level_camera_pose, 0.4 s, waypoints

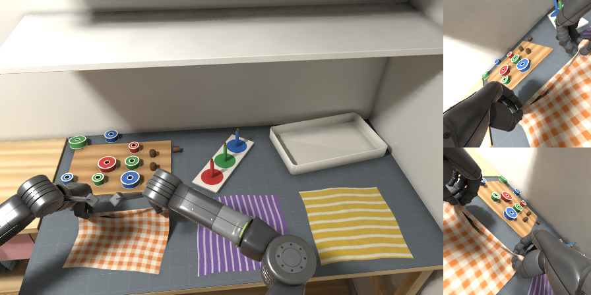R -167 791 629, 0 100 1, -27 -1 96, 4, tips 16 44 121, 21 57 125, 4 68 124, -12 61 121, -28 90 109. L -361 797 614, 0 100 0, -8 0 -100, 0, tips 16 -43 121, 21 -57 124, 4 -55 124, -12 -53 122, -28 -55 109. Base. Camera 855, 0 67 74, 100 -1 0
R458698407500600501473499596004t500500500i500500500m500500500r500500500l500500500 L410699404500600500492500400000t500500500i500500500m500500500r500500500l500500500 B500500500

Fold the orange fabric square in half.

R458697402497599510476489597000t501503499i500495498 L409698401501600509490509401000t500495498i501504499m500502499l500499500
